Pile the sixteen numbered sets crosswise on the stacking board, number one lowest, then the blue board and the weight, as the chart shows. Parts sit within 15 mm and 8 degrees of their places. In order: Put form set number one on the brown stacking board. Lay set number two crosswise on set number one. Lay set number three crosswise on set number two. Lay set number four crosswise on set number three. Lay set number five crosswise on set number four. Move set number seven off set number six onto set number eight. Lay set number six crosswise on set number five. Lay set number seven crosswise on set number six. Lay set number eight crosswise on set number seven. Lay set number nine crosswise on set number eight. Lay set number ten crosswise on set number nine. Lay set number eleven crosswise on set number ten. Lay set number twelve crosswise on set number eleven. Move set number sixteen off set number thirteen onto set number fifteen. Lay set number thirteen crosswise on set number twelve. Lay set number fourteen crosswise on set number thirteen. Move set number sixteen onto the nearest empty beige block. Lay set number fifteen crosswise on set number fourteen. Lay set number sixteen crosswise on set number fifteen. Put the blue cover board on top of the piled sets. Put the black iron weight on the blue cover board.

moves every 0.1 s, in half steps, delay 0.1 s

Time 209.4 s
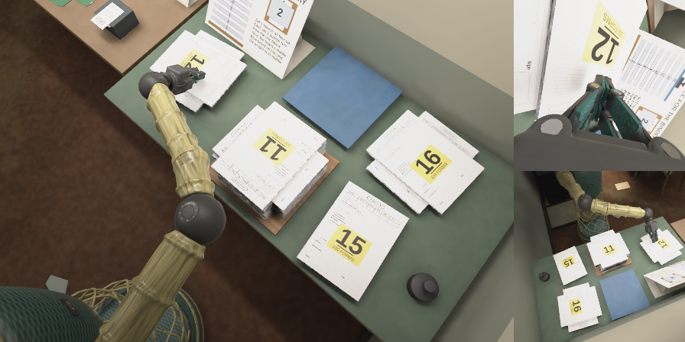C569 R428765445539567563536426557000e451701300

R470524544496506502500
R482522529500504500500
R491526513
R494522498
R495510488
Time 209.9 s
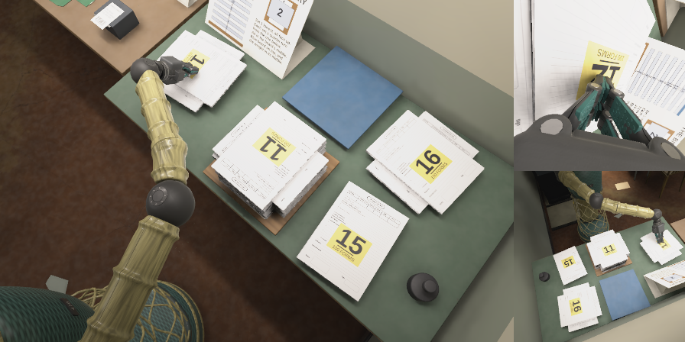C569 R421773454542571557542430557000e434709309

R485508477
R474508467
R466510458e529490484
R465510454e527492486
R468510456e525494487
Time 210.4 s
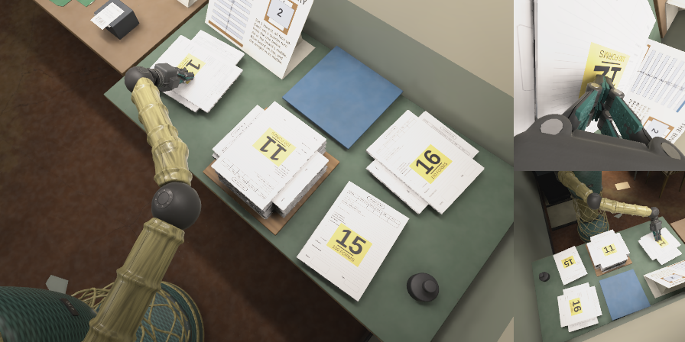C569 R417773447543570558541428556000e440706307

R466510456
R472510463
R481510475
R489500487
R491486490498500502520
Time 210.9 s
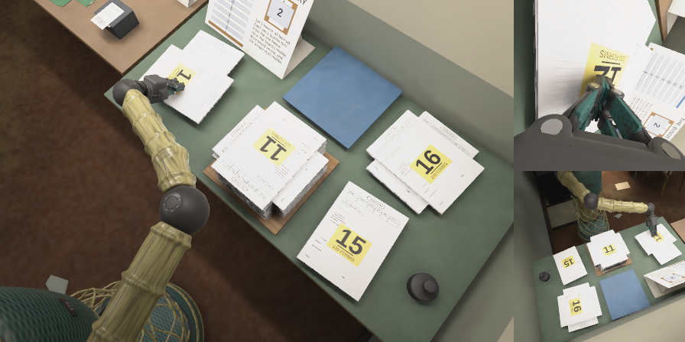C569 R410773438543569558541428556000e445704304

R479468481502500498500
R460454462510500493540
R445456449513500489530
R441462447515500489523
R441468449513500489500
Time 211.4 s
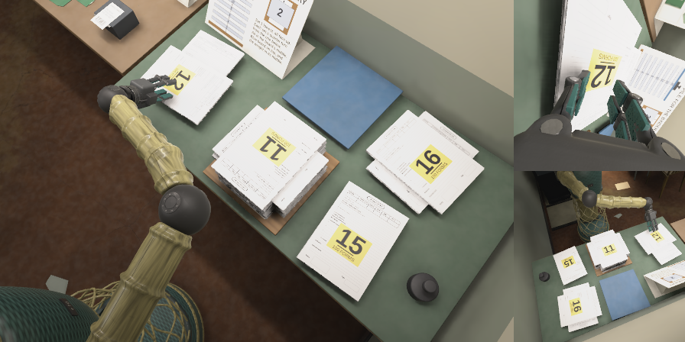C569 R401765429545564562538423552042e446696302

R447472451513500489500e490474501
R460482466510500491500e490488503
R483494487
hold
R500502500
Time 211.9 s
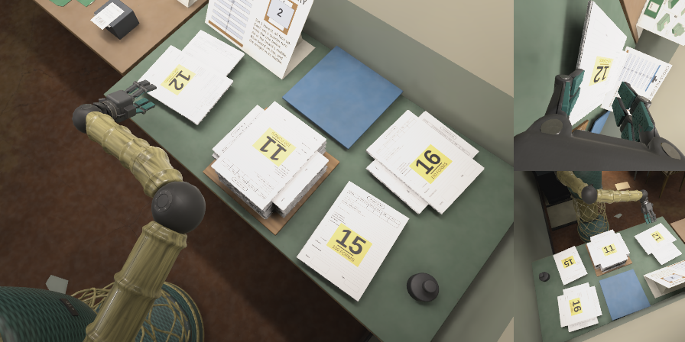C569 R390759419549554568532416544060e445690302

R498500498500500500478
R505522490506500496500
R515556479515500489476
R523572483517498489500
R526560501514498491500
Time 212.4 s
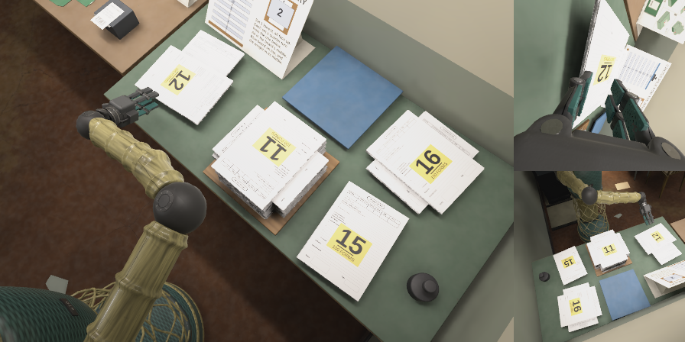C569 R391765417551549571529413540032e446692302

R527542519
R526530531502500498500
R524520535
R519516527
R513508515
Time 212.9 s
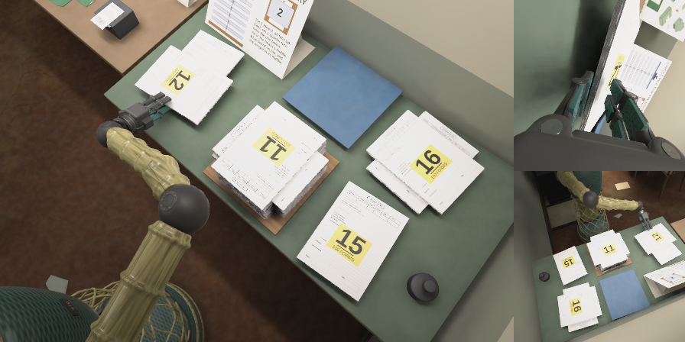C569 R398776422553542574524409534032e445700303

R504502506
hold
R500498500500500500468
hold
hold
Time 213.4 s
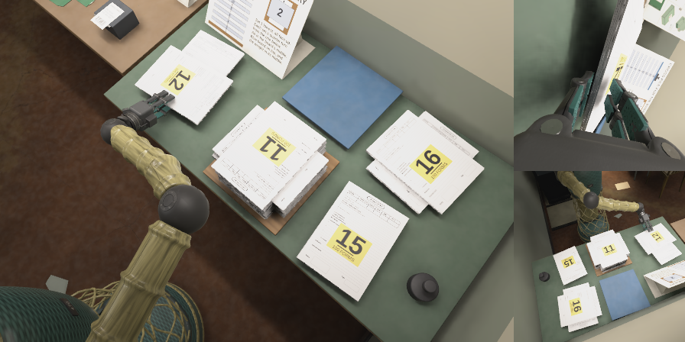C569 R400777424553542574524409534026e445701304

hold
hold
R498494500500500500500
R498482498506500496500
R498468496512500493500
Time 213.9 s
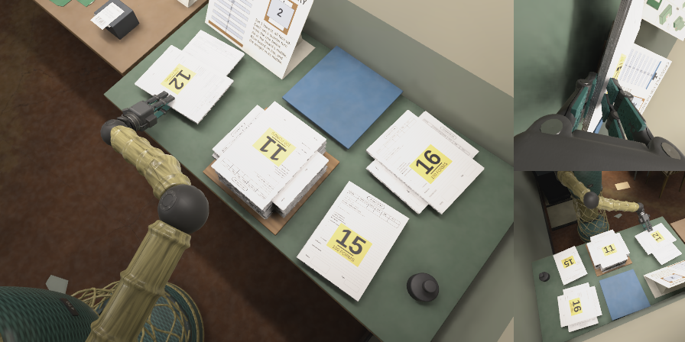C569 R400777424553540575523408533020e444701304

R498458496513500489500
R496454494515500487500e496484500
R494456492517500487500
R494458492515500489500
R494454492514500491500
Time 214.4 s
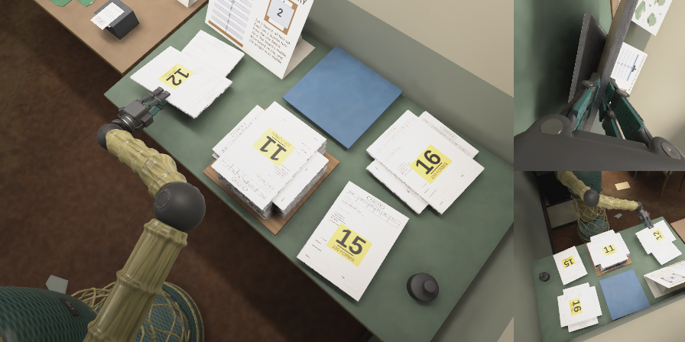C569 R399766423557522579512402518011e443697304

R496466494510500493500
R498482496
hold
R500496500
R500496500504500496500
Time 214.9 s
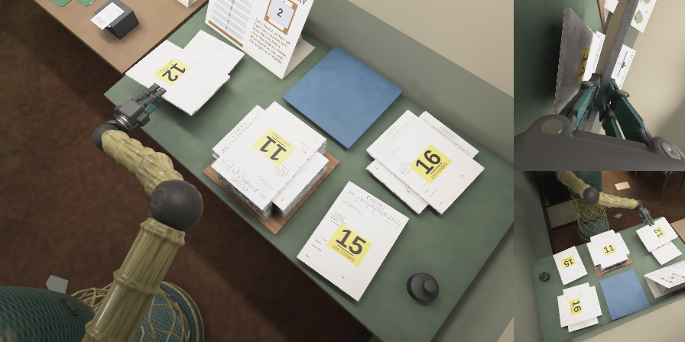C569 R398760422557515580509401512011e443693304

hold
R504492494504500498500
R519474475
R538456456504502498500
R555448441
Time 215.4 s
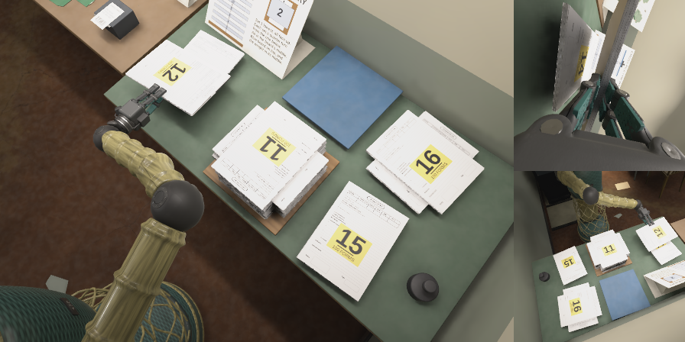C569 R400758420557514581508401512011e445691302

R563448434504502498500
R566454432504504498500
R570458430
R572464430502506498500
R574470430
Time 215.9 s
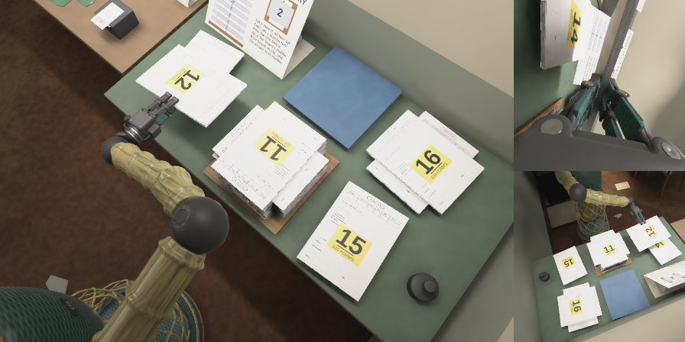C569 R416746402559514580509401511011e462678288

R574474430504504498500e560476433
R574478430504504498500e558478431
R576482430502506496500e556480429
R576486430502506496500e554482427
R576490428504506498500
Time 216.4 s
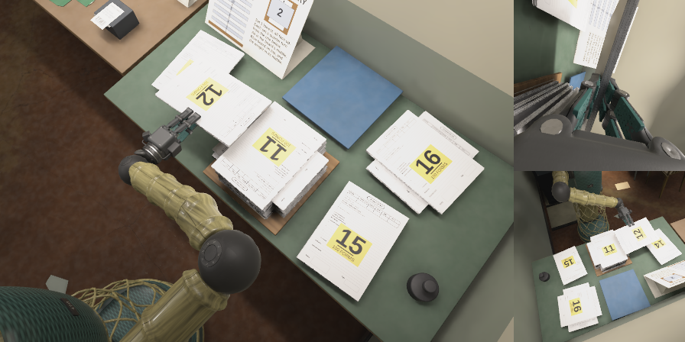C569 R436739383562514577509401511011e478670269

R578490428
R578494428502504498500
R578496430502506498500
R576500430502506498500
R572504432502504498500
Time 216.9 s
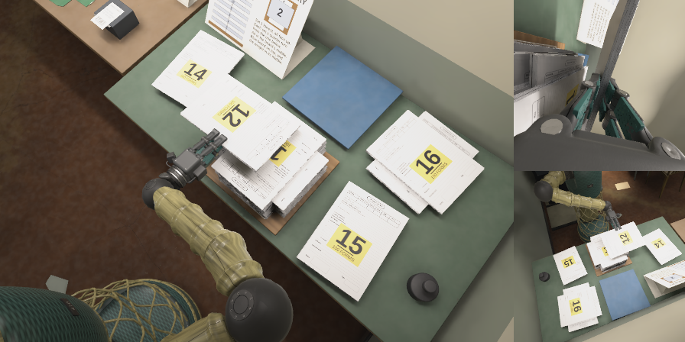C569 R457738364564514575509401510011e491667246

R565506436502504498500e536508424
R557508445e530512434
R544510458e523510447
R532512468
R517520483
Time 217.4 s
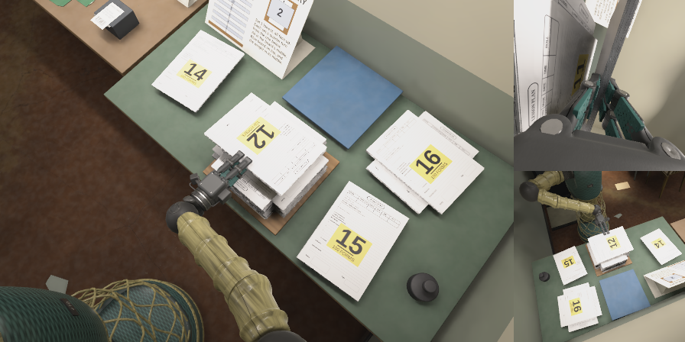C569 R473740349566514574510401511011e500668226

R504528496504502496500
R500526500
R498520500498500502512
R498508498492500506500
R498500500488500509500
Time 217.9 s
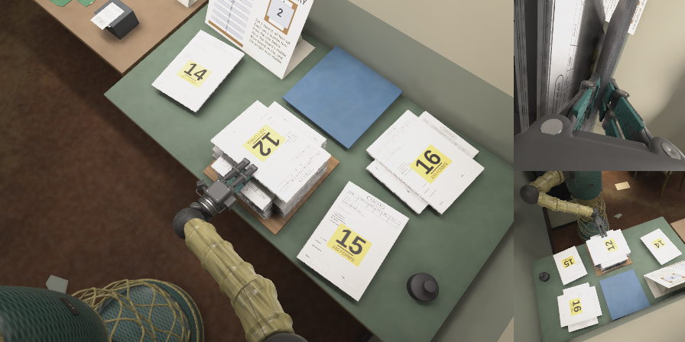C569 R477747345567514573509401510011e501672225

R498498504487500513500
R498496502487500515509
R500496500485500513500
R502498500485500513500
R502496504485500513500
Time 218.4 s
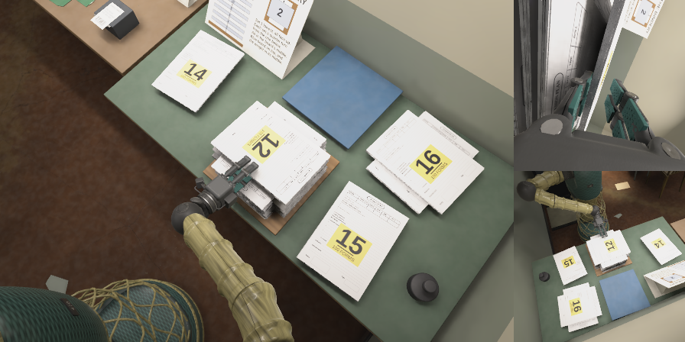C569 R477747346564529571520404522033e501667222

R502498504485500515508
R504500504481500519500
R502500502479500519500
R496498496487500513500
R489498491
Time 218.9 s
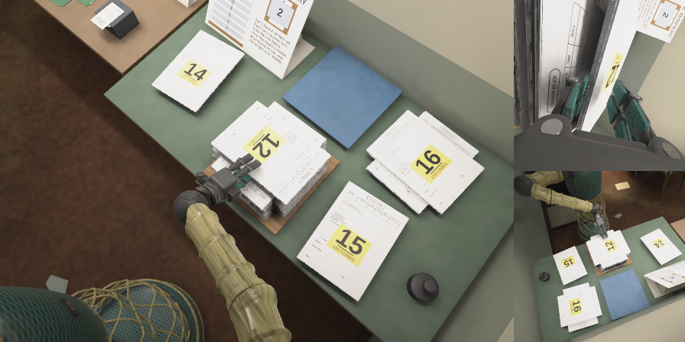C569 R478748346558549564533413536041e499660220

R487498487
R487498487
R487498489
R485498485498500500500
R477496475
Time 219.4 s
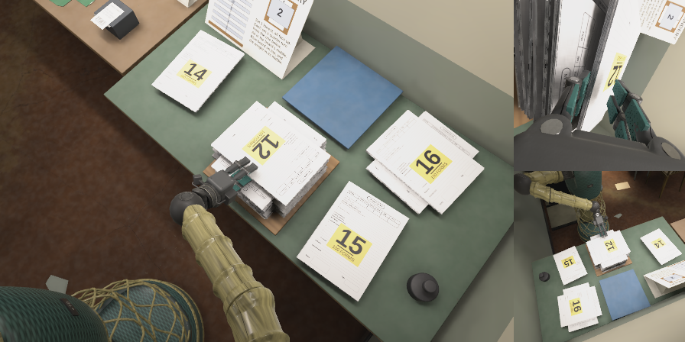C569 R475748343556554562536416540041e498659218

R468486464500500500519e501494482
R464468462
R470458468
R483470483
hold
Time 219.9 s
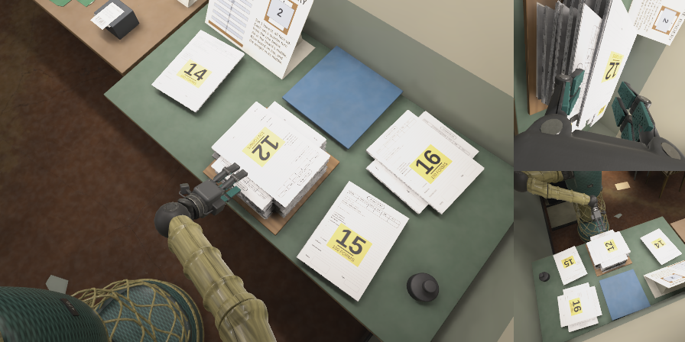C569 R467742335556554562536416540060e497654213

hold
R500500502
hold
hold
hold
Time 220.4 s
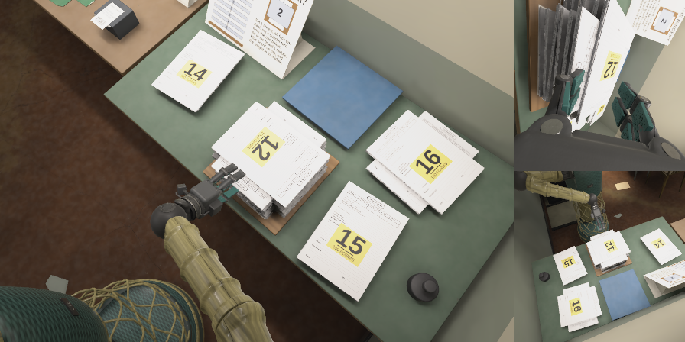C569 R466740334556554562536416540060e497653212

hold
hold
R534486502502500498500
R570474504504502496497
R592476505506502496500
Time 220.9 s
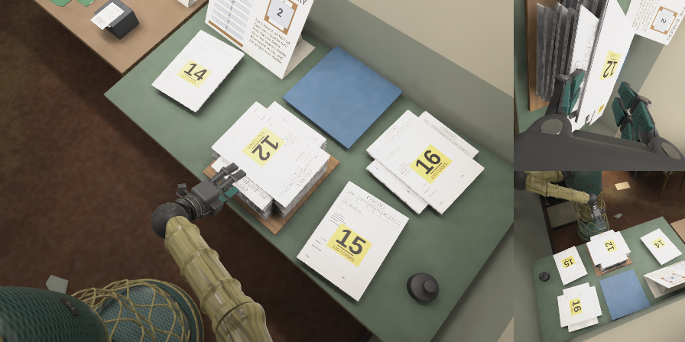C569 R469739335557554562536416540060e497653210

R601482507508502496488
R605490510508500494500e519530453
R607498512508502492490e522538461
R607506512510502491500e518538471
R605512514510502491491e517536477
